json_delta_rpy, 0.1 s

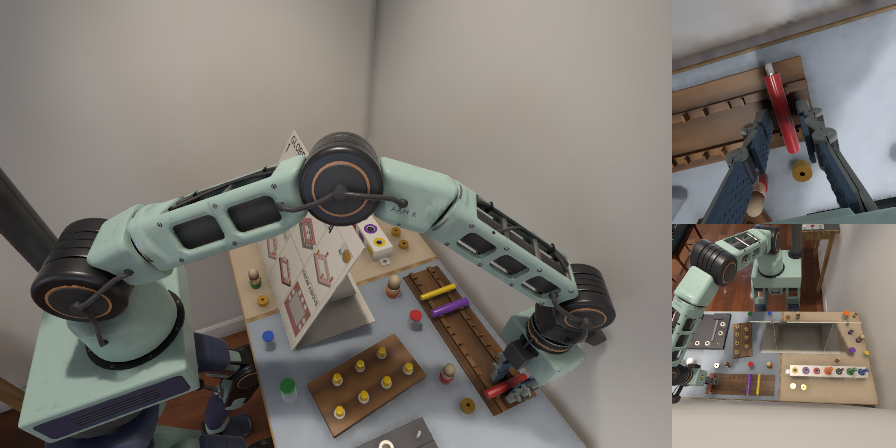R 620 -271 34, 0 0 -100, 0 -100 0, 30. Base. Camera 226 -401 714, 26 67 -70, 93 -37 0

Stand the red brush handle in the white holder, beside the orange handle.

{"arm": {"position": {"x": 0.0, "y": -0.1, "z": 0.4}, "grip": 0.06}}
